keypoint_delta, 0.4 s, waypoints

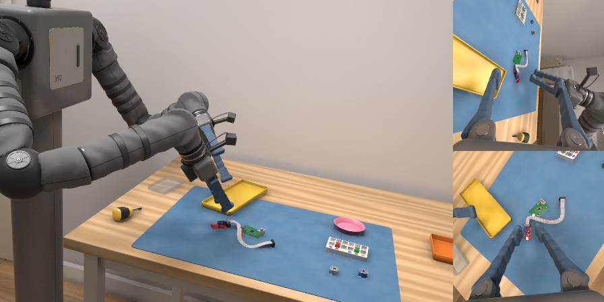R 40 464 1043, 48 82 32, 42 10 -90, 28. L 31 412 1170, 42 48 -77, -23 -76 -61, 124. Camera 548, 3 30 95, 99 -10 0

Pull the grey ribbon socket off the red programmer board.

R521530545506516461494506456 L518550494516462507498489475
